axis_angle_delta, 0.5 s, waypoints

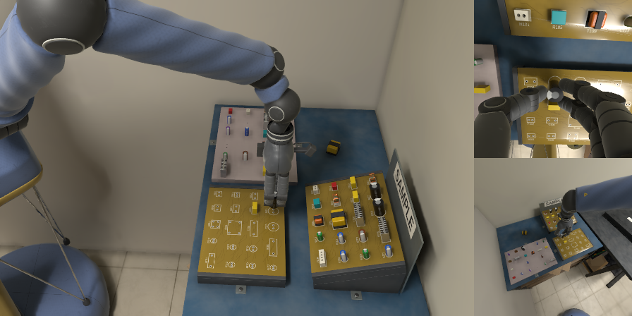R 467 -788 76, -2 -1 -100, -78 -62 3, 15, tips 0 -19 177, 15 18 178, -15 18 178. Base. Camera -195 -1270 928, 55 50 -67, 68 -73 0

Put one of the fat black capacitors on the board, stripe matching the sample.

position: -0.1 0.1 -1.0; rotation: -0.83 0.28 0.48 0.3; gripper: 0.0; thumb: 0.0 0.2 -0.1; index: 0.0 -0.3 -0.1; middle: 0.0 -0.2 -0.1
base: 0.0 0.0 0.0
